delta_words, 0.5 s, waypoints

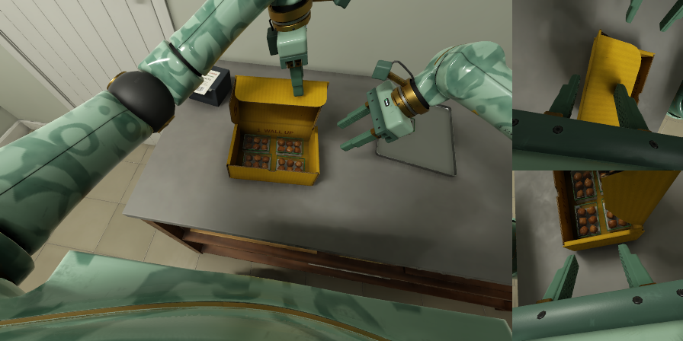R 208 388 313, -56 82 6, 8 -1 100, 55. L 92 306 393, 26 97 -2, -10 1 -100, 47. Base. Head 8 61. Camera 535, 0 87 49, 100 0 0

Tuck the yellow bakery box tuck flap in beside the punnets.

R left 36 down 62 near 9 tipnear 2 tipright 9 L down 2 away 1 tipaway 0 close 1 B500500500
